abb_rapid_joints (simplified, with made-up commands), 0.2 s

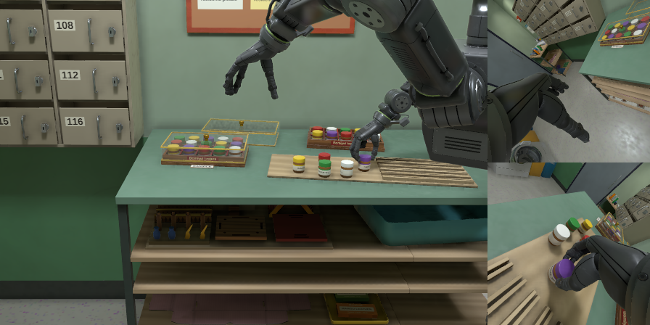R joints 58 94 -91 125 76 -25 -5, 369 -325 51, 0 0 -100, 79 61 0, 34, tips 12 14 105, 20 60 106, 5 60 106, -8 34 55, -18 32 50. L joints -14 129 30 124 96 -55 59, 462 236 349, 0 0 -100, -100 0 0, 81, tips 13 10 103, 18 -89 104, 3 -90 105, -11 -90 102, -24 -88 86. Torso joints 735. Base. Camera -62 1192 581, 47 -82 -34, -87 -50 1
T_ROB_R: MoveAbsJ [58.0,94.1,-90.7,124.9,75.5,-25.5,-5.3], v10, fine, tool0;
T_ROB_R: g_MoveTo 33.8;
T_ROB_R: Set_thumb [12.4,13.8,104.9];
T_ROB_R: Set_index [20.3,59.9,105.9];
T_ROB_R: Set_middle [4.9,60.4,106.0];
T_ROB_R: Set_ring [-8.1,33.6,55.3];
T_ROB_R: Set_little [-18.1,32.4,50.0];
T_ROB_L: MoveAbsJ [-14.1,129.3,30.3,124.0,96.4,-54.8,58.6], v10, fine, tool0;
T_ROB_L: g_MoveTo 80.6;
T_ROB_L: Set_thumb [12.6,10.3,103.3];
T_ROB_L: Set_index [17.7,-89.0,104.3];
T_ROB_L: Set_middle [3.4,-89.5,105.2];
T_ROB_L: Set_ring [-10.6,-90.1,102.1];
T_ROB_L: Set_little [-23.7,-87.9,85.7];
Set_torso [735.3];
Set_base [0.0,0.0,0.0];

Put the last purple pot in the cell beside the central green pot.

T_ROB_R: MoveAbsJ [58.1,94.1,-90.6,125.0,75.6,-25.7,-5.3], v10, fine, tool0;
T_ROB_R: g_MoveTo 18.8;
T_ROB_R: Set_thumb [13.4,22.7,102.9];
T_ROB_R: Set_index [19.3,56.9,104.9];
T_ROB_R: Set_middle [4.9,56.4,104.0];
T_ROB_R: Set_ring [-8.1,33.6,54.3];
T_ROB_R: Set_little [-18.1,33.4,49.0];
